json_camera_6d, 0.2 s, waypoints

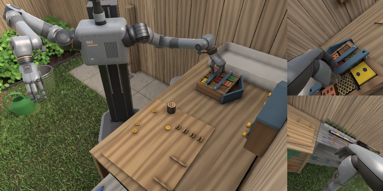R -484 -25 974, 6 73 68, 37 62 -69, 96, tips 17 -13 122, 29 106 123, 6 107 125, -18 107 121. L 473 -146 1345, 5 74 68, -74 -43 52, 14, tips 17 -31 123, 25 -62 125, 6 -62 125, -13 -42 57. Base. Camera 946, -5 -73 -68
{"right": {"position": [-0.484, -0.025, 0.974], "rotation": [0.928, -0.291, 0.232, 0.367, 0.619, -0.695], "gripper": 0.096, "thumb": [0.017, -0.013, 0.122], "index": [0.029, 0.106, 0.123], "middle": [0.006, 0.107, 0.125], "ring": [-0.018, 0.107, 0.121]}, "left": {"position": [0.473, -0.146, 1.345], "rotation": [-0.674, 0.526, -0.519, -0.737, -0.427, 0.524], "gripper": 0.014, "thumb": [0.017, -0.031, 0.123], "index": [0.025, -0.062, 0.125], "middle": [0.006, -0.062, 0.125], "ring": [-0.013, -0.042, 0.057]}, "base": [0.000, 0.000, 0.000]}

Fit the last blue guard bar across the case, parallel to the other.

{"right": {"position": [-0.484, -0.025, 0.974], "rotation": [0.928, -0.291, 0.231, 0.367, 0.619, -0.695], "gripper": 0.096, "thumb": [0.017, -0.013, 0.122], "index": [0.029, 0.106, 0.124], "middle": [0.006, 0.107, 0.125], "ring": [-0.018, 0.107, 0.121]}, "left": {"position": [0.474, -0.143, 1.346], "rotation": [-0.681, 0.523, -0.513, -0.729, -0.418, 0.542], "gripper": 0.001, "thumb": [0.020, -0.052, 0.116], "index": [0.024, -0.051, 0.121], "middle": [0.006, -0.053, 0.121], "ring": [-0.013, -0.041, 0.057]}, "base": [0.000, 0.000, 0.000]}
